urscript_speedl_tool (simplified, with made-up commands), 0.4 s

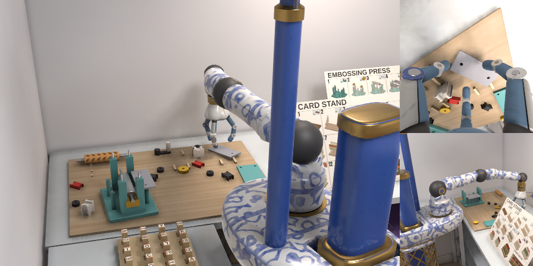R 60 881 1811, 6 100 -6, 68 -9 -73, 70, tips 0 -43 145, 37 21 145, -37 21 145. Base. Camera 935, 0 43 91, 100 1 0

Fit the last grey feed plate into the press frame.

speedl(in_tool([-0.001, 0.001, 0.063, 0.00, 0.02, 0.00]), a=5)
rq_move(130)
set_thumb([0.000, 0.000, 0.000])
set_index([0.000, 0.000, 0.000])
set_middle([0.000, 0.000, 0.000])
set_base([0.000, 0.000, 0.000])
